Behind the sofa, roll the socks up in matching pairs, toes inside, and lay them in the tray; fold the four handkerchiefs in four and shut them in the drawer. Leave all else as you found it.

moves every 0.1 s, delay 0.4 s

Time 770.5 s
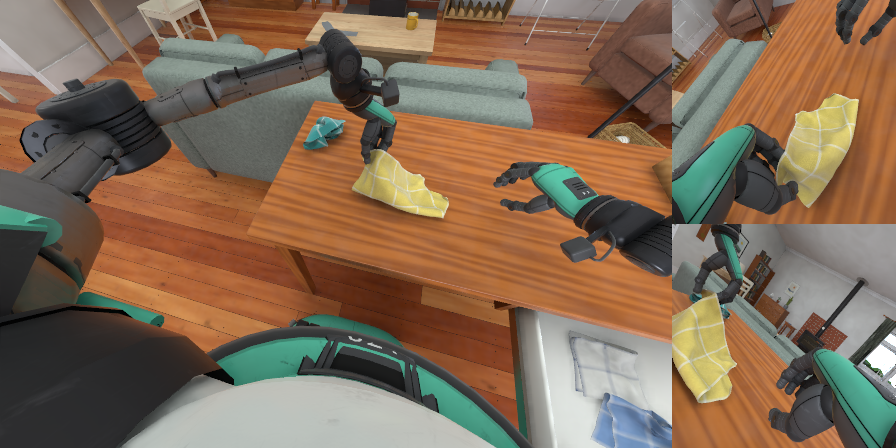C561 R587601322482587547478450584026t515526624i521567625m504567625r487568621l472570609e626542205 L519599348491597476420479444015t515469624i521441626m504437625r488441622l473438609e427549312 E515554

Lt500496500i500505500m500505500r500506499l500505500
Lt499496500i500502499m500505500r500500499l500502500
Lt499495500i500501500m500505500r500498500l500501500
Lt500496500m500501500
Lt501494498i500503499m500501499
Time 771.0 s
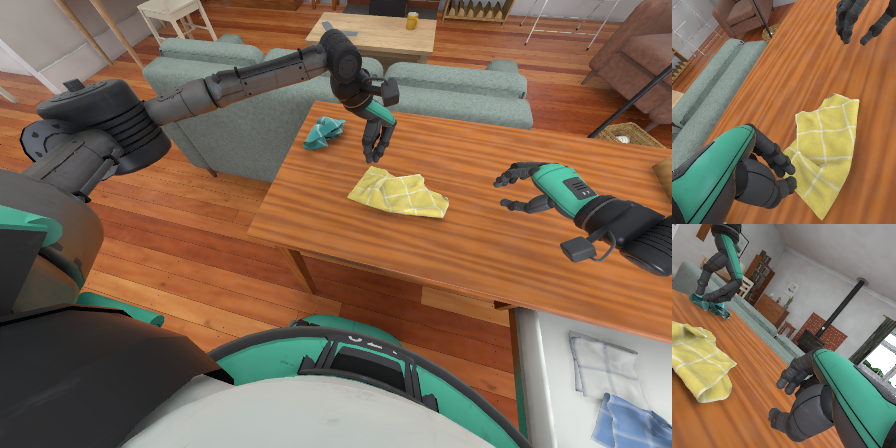C561 R587601322482587547478450584026t515526624i521567625m504567625r487568621l472570609e626542205 L519599348491597476420479444002t516463624i521448626m504444625r487450622l472445609e427549312 E515554

Lt501488496i499507497m500503499
Li499507497m500503499
Lt501496499i500503499m500501500
hold
Lt501497499
Lt500497499
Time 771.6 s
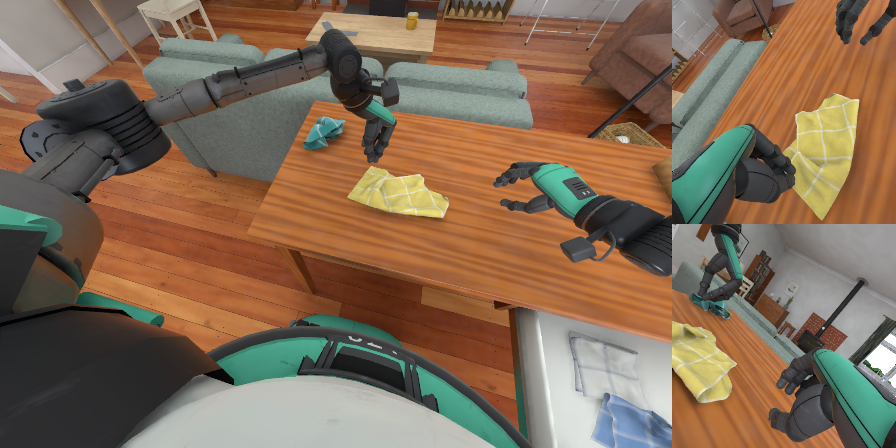C561 R587601322482586547478450584026t515526624i521567625m504567625r487568621l472570609e626542205 L519599348491597476420479444000t515458624i521449626m504449625r487449621l472447609e427549312 E515554

Lt500497499
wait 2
R499493500496503503500t500497500i500503500m500503500r500503500l500503500 L503487499503504499500
R499486501492506505500 L506475499505508498500
R498483500490507506500 L507470499506509498500
R497484499490507507500 L507471498506509499500
R497486500490507508500 L506472498506509499500
R498487501490507507500 L505473499506509498500e500488502
R498490501490507507500 L503476499506509498500
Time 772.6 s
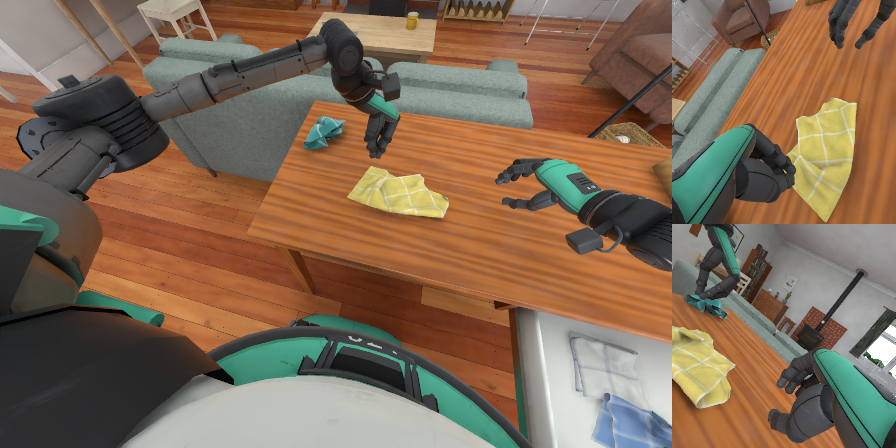C561 R586599322480588543483454587030t515524624i521569625m504569625r487570621l472572609e626539205 L520594348491598481417482448000t515458624i522449626m504449625r487449621l472447609e427547312 E515554

R497492501491507507500 L502477499506510498500
R497494501494507509500 L501478499504510498500
R498496501498506511500 L500478500501509498500
R499498501500506513500 L500480500500509498500
R499499500501506513500 L500481499500509497500
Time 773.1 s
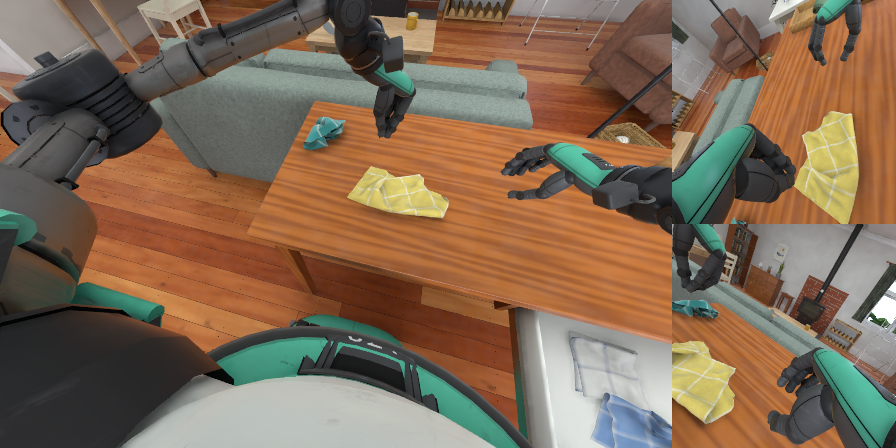C561 R585592322473592529500470595032t515523624i521570625m504570625r487571621l472573609e627538206 L523579348492599493409490461000t515458624i522449626m504449625r487449621l472447609e427542313 E515554

R499499500501506513500 L499481499500509497500
R498499500501506513500 L499481499500509497500
R497499500500506513500 L499481499500509497500
R497499500500505513500 L499481499500509498500
R498499501501505512500 L499483500500509498500
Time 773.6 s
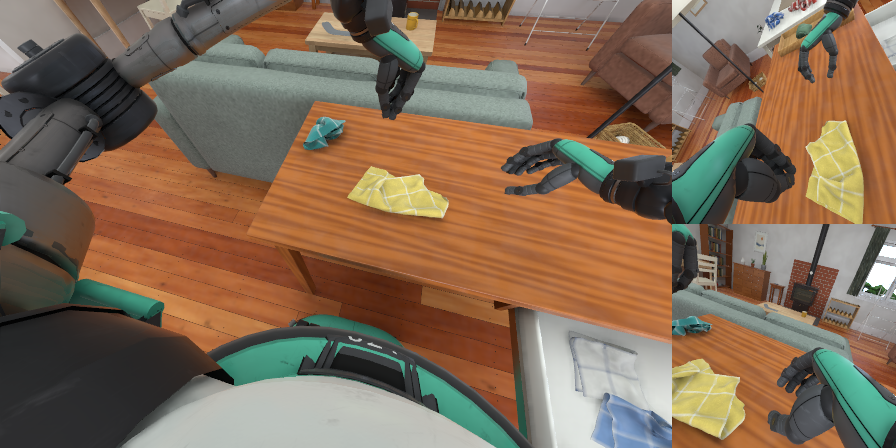C561 R583590322458586528516477596032t515523624i521570625m504570625r487571621l472573609e627538206 L524568348495600498403495477000t515458624i522449626m504449625r487449621l472447609e427539314 E515554

R498500501501506512500 L500483499500509497500
R497500500501506513500 L499484499500509497500
R496500500501506513500 L499485498500509497500e502495501
R496500500500506513500 L499486498500509498500e503494501
R496500500500505513500 L499486498500509498500e504496501
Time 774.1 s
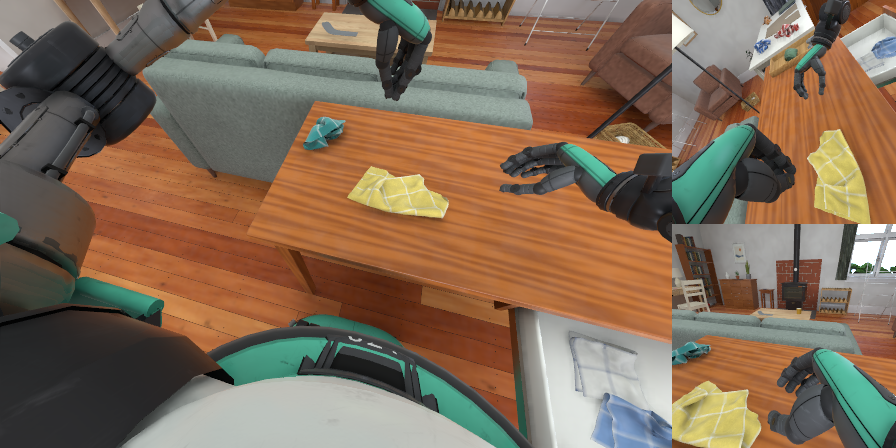C561 R581589323442574534531482593032t515523624i521570625m504570625r487571621l472573609e627537205 L524559348500600499400500494000t515458624i522449626m504449625r487449621l472447609e429537314 E515554

R495500501501505513500 L499487498500509497500e505496502
R494501501501506513500 L499489498500509497500
R494502500500506513500 L499489498500509498500
R496501500500505512500 L499490497500509498500
R498500500500503508500 L499494498
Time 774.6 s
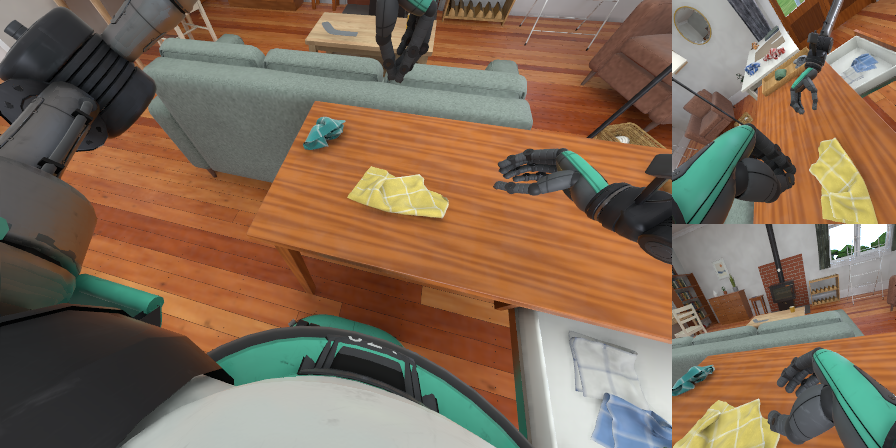C561 R579589323430558541544490589032t515523624i521570625m504570625r487571621l472573609e627538204 L523551347504600499401505510000t515458624i522449626m504449625r487449621l472447609e430535315 E515554

L499498499500502499500
hold
hold
hold
R500500500 B505496500
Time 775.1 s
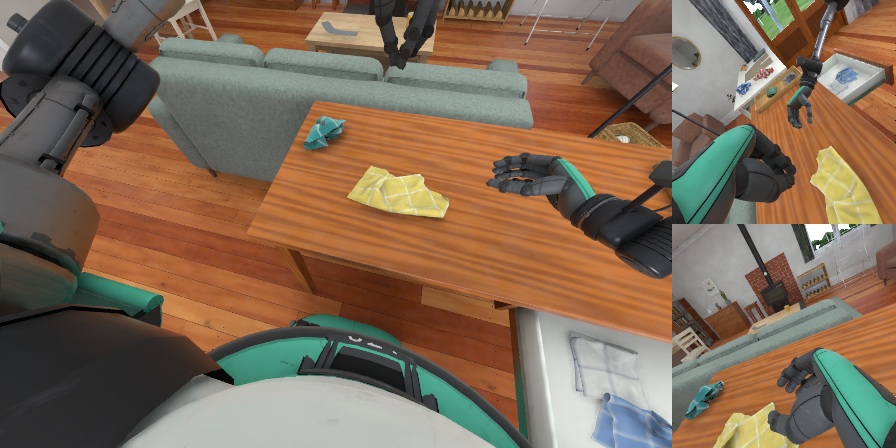C561 R577589324424543549554500584032t515523624i521570625m504570625r487571621l472573609e625546202 L523546346508600498404509525000t515458624i522449626m504449625r487449621l472447609e432534315 E515554

B514490500
B523483500
L505502504499500501500 B529479500
B532477500
L501500501 B531478500
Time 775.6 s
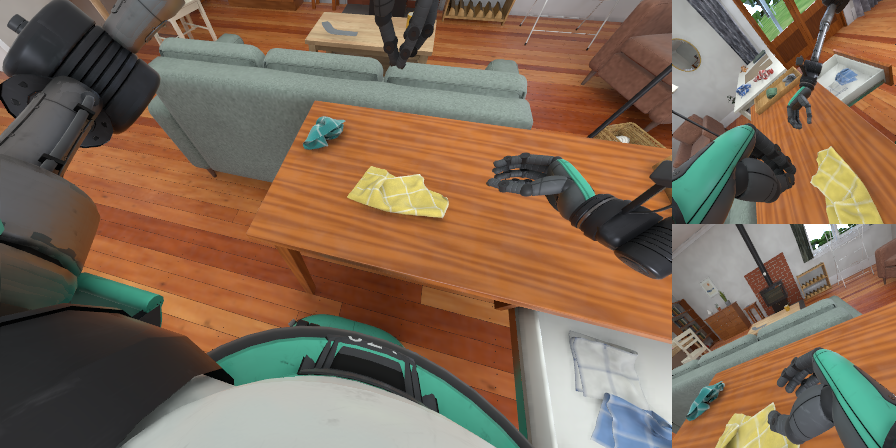C561 R577588324424543549554500584032t515523624i521570625m504570625r487571621l472573609e626546202 L523545346509600498404509525000t515458624i522449626m504449625r487449621l472447609e433534316 E515554

L498499499 B525481500
B518487500
B509494500
hold
hold
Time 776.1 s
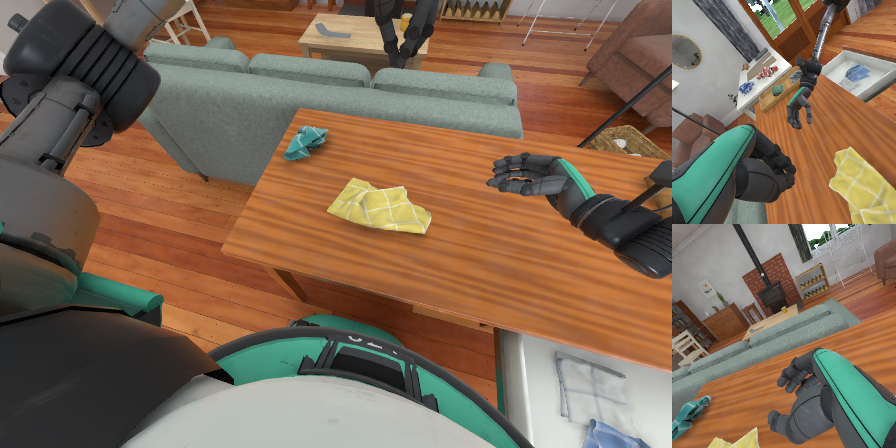C561 R577589323424543549554500584032t515523624i521570625m504570625r487571621l472573609e624546201 L523546346508600497404509525000t515458624i522449626m504449625r487449621l472447609e432534315 E515554

hold
hold
hold
hold
hold
